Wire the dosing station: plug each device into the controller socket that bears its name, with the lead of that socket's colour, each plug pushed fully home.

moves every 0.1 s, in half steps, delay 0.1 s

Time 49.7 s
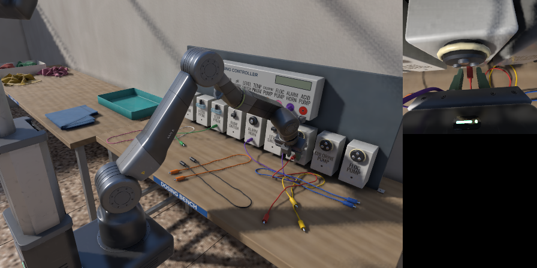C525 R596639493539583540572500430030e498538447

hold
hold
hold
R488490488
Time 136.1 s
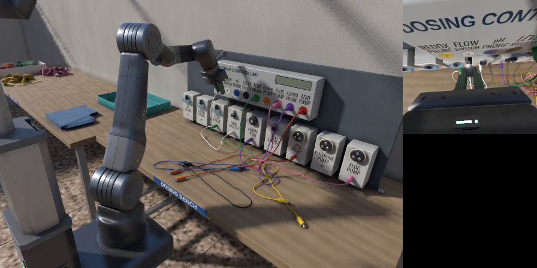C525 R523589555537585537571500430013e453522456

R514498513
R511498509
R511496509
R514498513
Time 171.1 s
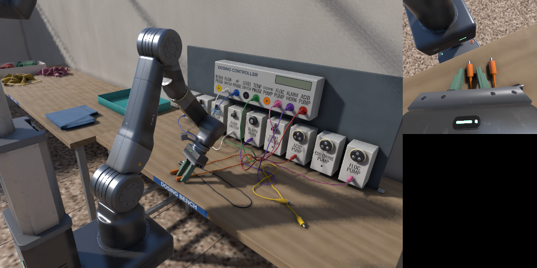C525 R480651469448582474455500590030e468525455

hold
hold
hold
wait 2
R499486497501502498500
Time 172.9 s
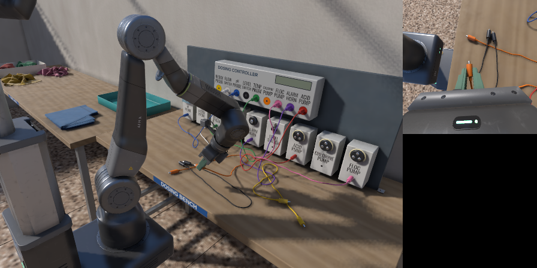C525 R505628459460585534564499577013e460516425

R617444491499564497500
R621452493496564498500
R622460495496562498500
R627472498498562499500
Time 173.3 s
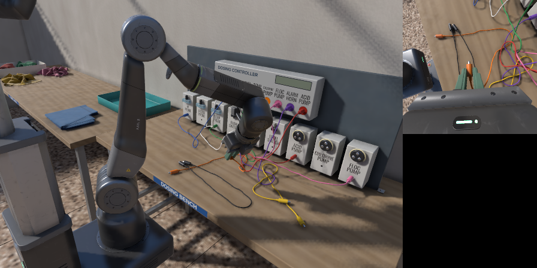C525 R528618457478586546590500544013e462516422

R629482498500562500500
R630494501500562500500
R631502504500562500500
R630506505496562500500
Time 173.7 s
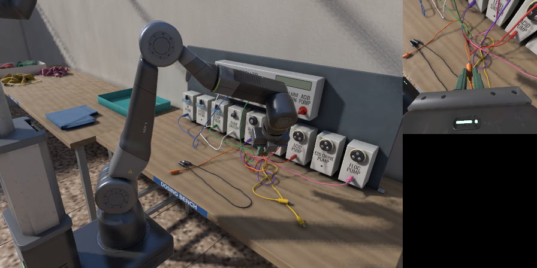C525 R556615457500586551600501499013e472519423

R629510507493560501500
R623526511496558498500
R616548514502554496500
R600570514508548492500
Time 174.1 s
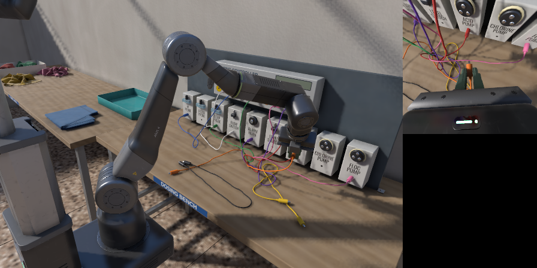C525 R584619458521587545590501456013e486526427

R585586514512542488500
R570580519509532489500
R560560528508520492500
R545534532505510493500
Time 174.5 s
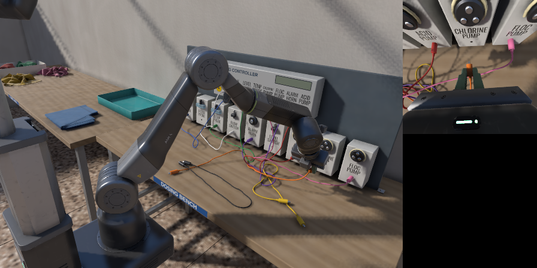C525 R603636462538582542574501432013e501535431

R529516528502504496500
R512502518
hold
hold
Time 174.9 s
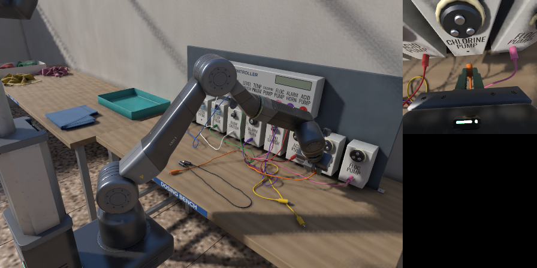C525 R609639466541581542572500430013e506541435

hold
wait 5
R503498508501502498500
R509498515
R514498519
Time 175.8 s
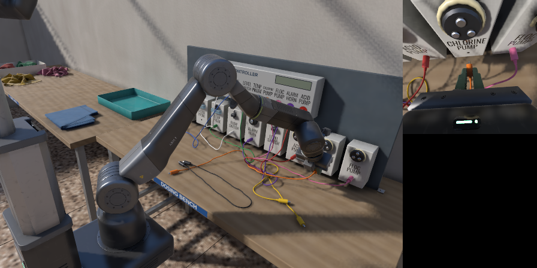C525 R610639467542580542571500430013e507541435

R512498518
R511498515
R510496513
R512496514
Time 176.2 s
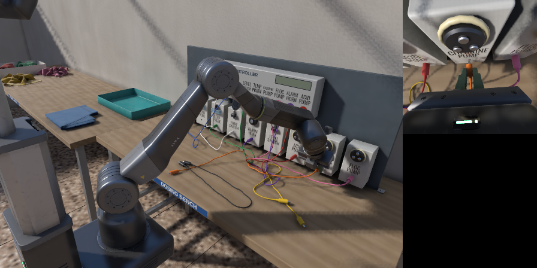C525 R613639471542580542571500430013e508543437

R513498514
R514498519
R516498520
R514498517
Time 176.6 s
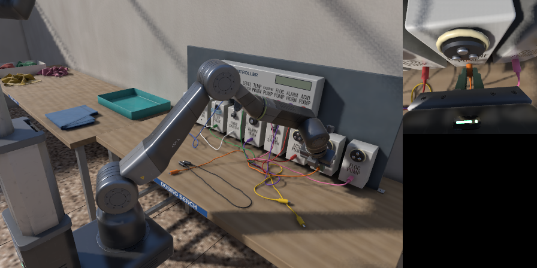C525 R615639472541581542571500430013e510545438

hold
hold
R503498508
R499498502503500497517
R497498501
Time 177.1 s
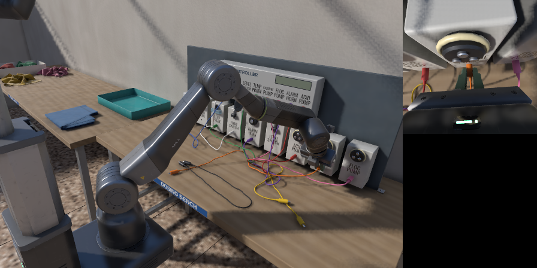C525 R615639473541581541571500430013e510545439

hold
hold
hold
R497498501501500498500
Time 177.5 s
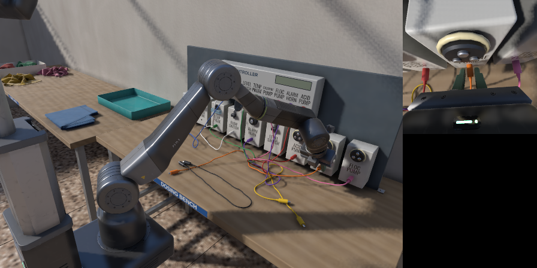C525 R615639473541581542571501430030e510545438

hold
hold
hold
R488490488
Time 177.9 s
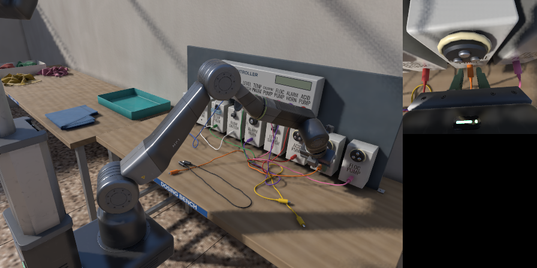C525 R615639473542580542571500430030e510545438

R475478476
R461464459
R447454447
R432444436
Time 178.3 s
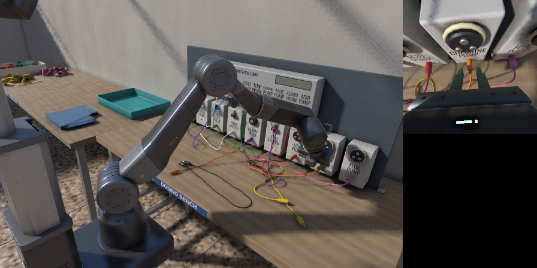C525 R610635468542580543571500430030e505540435

R420438433500496500500
R404440450497486501500
R388446476495474502500
R376456506494462499500
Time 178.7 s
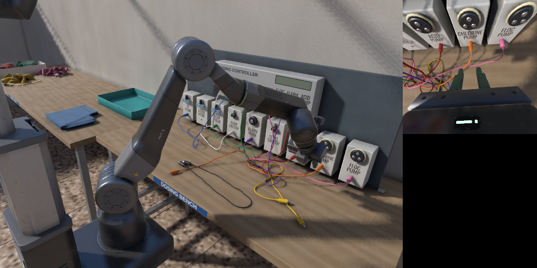C525 R593623455540580544574500433030e489527426

R371466523494454499500
R367478531496452500500
R367486532497452501500
R366492534497450501500
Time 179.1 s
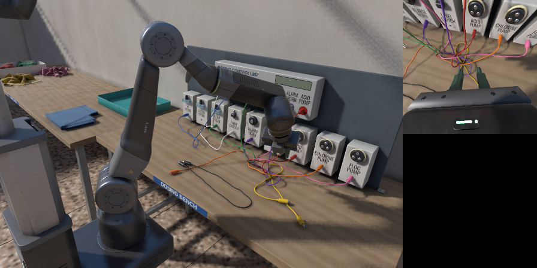C525 R566615458526582551591497458030e471519423

R367496537496450498500
R367500537498450499500
R365504536498450499500
R367510537498450499500
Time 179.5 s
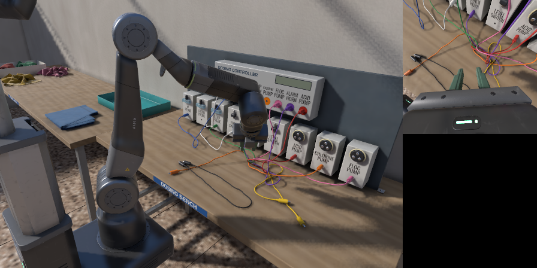C525 R538615466508583555600495493030e456515421

R370518540500448500500
R375530544500448500500
R382542548499448502500
R393556552498450504500
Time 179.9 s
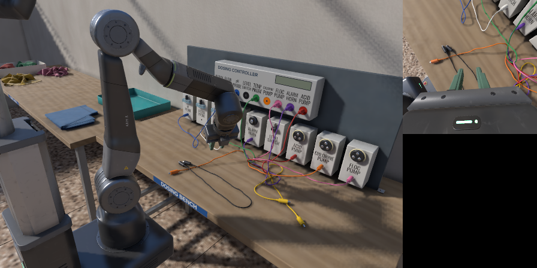C525 R510619474488584554595494530030e446513420

R407568556500452504500
R428572552501458507500
R447568543501466509500
R467552532499480508500
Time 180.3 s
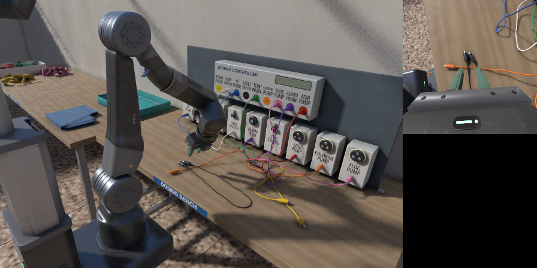C525 R489634486466583545577498563030e456516432

R479534519498490504500
R490516509
hold
hold
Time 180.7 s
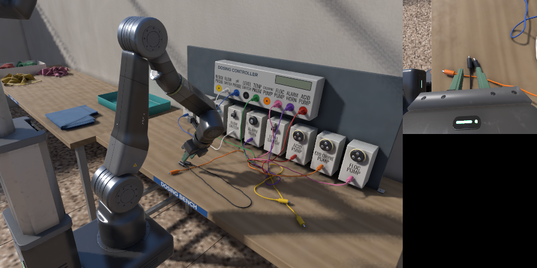C525 R485641490461582541573500569030e459518436

hold
R498500499
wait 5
R501500498
hold
hold
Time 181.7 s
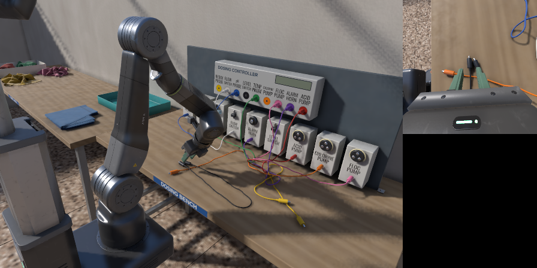C525 R485641490461582542573500569030e460518437

hold
R502504496500500500490
R502512494500502500500
R502522494
R500530496500502500500
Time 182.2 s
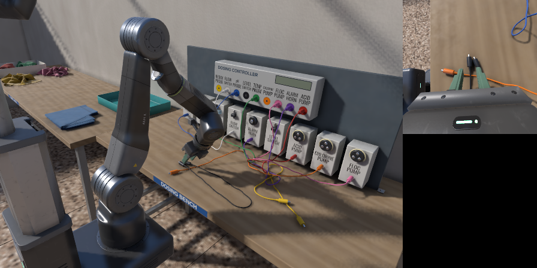C525 R486643489461582542573500568021e461518437

R495532502500502500500
R491530507
R490524509
R492514508
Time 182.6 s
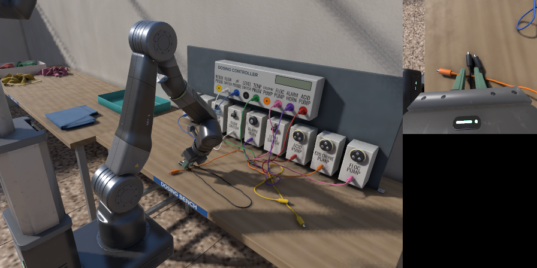C525 R484650490461582542574500567020e466521442

R497506503
R497504501
hold
R493504506
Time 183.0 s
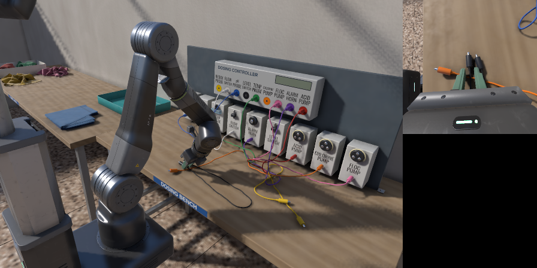C525 R484650491461582542574500567020e466521443

R486504512
R481504518
R480504522
R484504517501502498480
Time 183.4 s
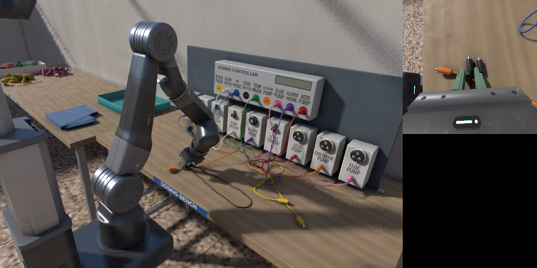C525 R482650493461582542574501567020e465521444

R492504509
hold
hold
R498504504
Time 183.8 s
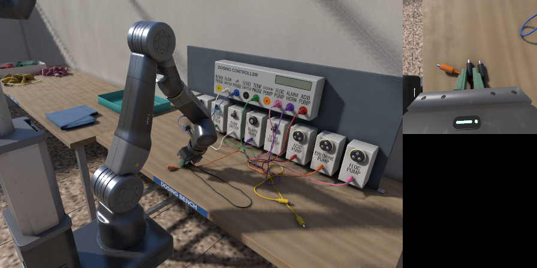C525 R480650494462582542574501567013e464521444

hold
hold
hold
R498488504
